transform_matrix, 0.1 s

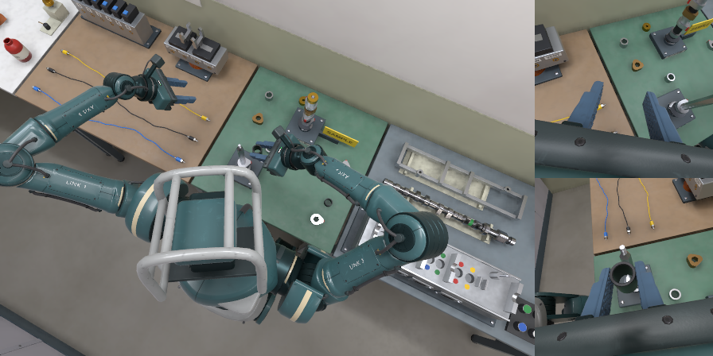R 322 62 272, 1 79 -62, 100 -1 0, 28. L 388 334 288, 58 -39 -71, -56 -83 -1, 51. Base. Camera 35 -111 1162, 24 12 -96, 45 -89 0
right matrix: 0.001 1.000 0.006 0.322 0.619 -0.006 0.786 0.062 0.786 0.003 -0.619 0.272; gripper: 0.028
left matrix: 0.586 -0.563 0.583 0.388 -0.404 -0.827 -0.391 0.334 0.702 -0.006 -0.712 0.288; gripper: 0.051
base: 0.000 0.000 0.000

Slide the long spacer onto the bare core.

right matrix: 0.000 1.000 0.007 0.322 0.618 -0.006 0.786 0.064 0.786 0.004 -0.618 0.272; gripper: 0.022
left matrix: 0.586 -0.563 0.583 0.388 -0.404 -0.827 -0.392 0.334 0.702 -0.006 -0.712 0.288
